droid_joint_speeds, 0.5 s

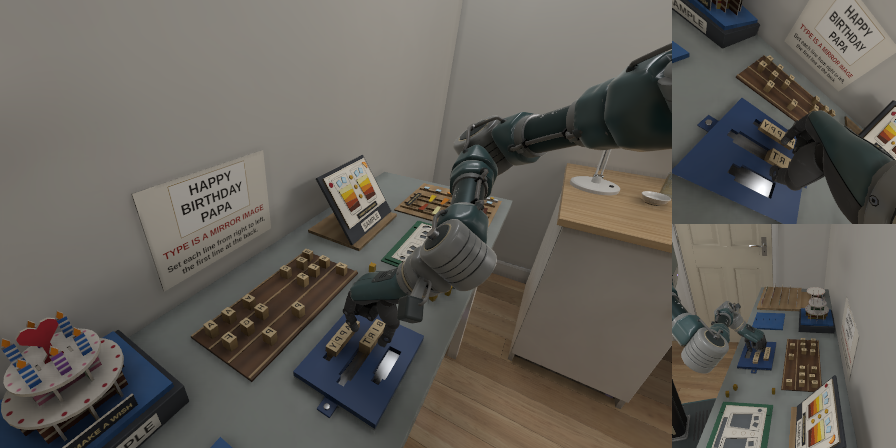R joints 49 51 -92 131 11 -90 103, 396 -126 851, 2 0 -100, 95 -30 2, 23, tips 15 20 125, 15 73 126, 7 43 71, -10 41 63, -22 40 56. Torso joints 751. Base. Camera 344 265 1284, 24 -84 -49, -96 -28 1

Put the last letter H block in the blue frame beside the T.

[0.26, -0.05, 0.14, -0.33, 0.36, 0.22, -0.27, 0.78, 0.000, 0.000, 0.000, 0.000, 0.000, 0.000, -0.001, 0.000, 0.002, 0.000, -0.002, 0.003, -0.001, -0.001, 0.005, -0.003, 0.000, 0.000, 0.000]
